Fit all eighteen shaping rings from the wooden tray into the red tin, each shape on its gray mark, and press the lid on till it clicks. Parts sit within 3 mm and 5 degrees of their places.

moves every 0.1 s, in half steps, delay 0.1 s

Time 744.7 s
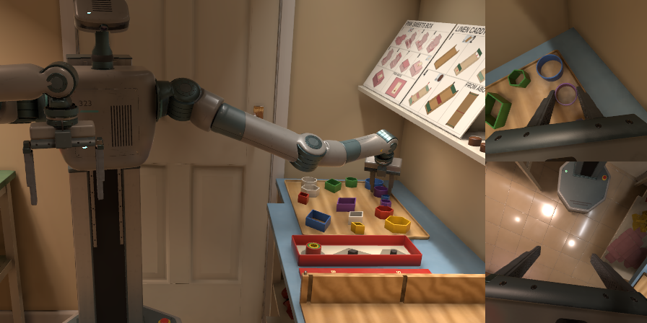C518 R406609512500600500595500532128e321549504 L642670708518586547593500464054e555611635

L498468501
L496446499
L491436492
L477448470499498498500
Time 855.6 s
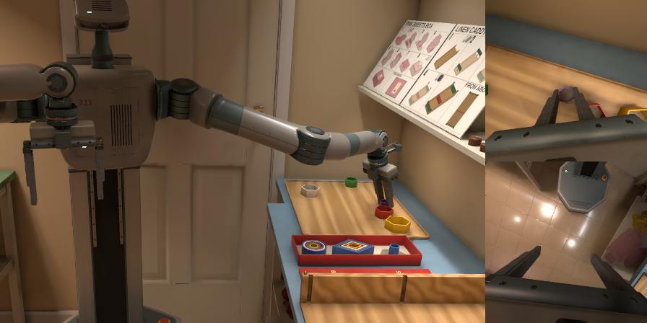C518 R406609512500600500595500532128e321549504 L637670674530594516547500412035e553598608

hold
L496498501500500500493
L496498501500500500504
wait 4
L498484501
L498468501
L497446499
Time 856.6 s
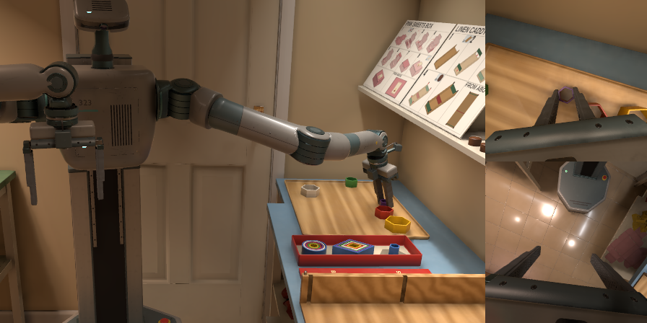C518 R406609512500600500595500532128e321549504 L637670674530594516547500412036e553598608

L496436493
L491448467500504500500
L485468435500508500500
L478486402500514500500
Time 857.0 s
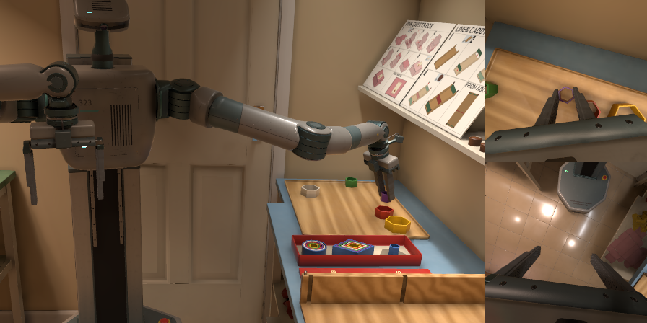C518 R406609512500600500595500532128e321549504 L637661672530594516547500411036e553593606

L473492380500516500500
L469496367500518500500
L469496363500518500500
L469496363500520500500e442506414
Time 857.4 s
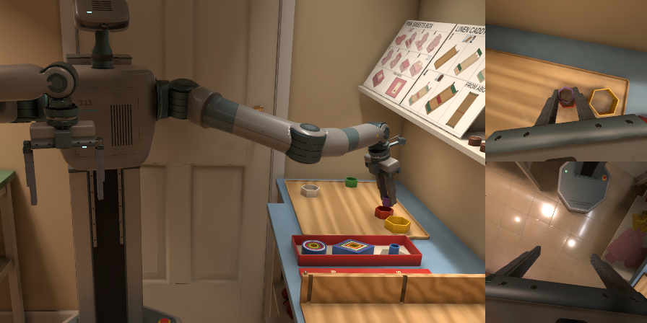C518 R406609512500600500595500532128e321549504 L633660654532594513539500408036e546592591

L469498363498520501500
L467498363498520501500
L467498363500518500500
L469496361500518500500
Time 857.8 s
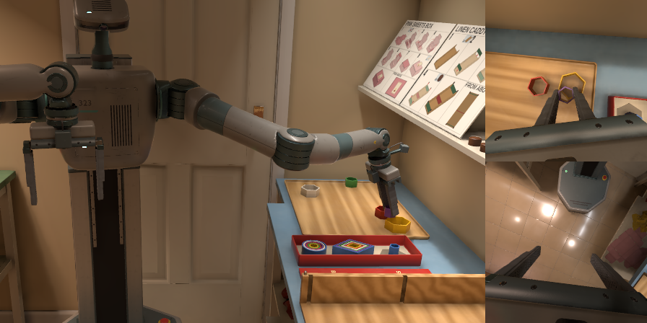C518 R406609512500600500595500532128e322549504 L628660630533594509528500404036e536592577

L469496361500520500500
L467498363498520501500
L468500365498520501500
L472502377498518501500
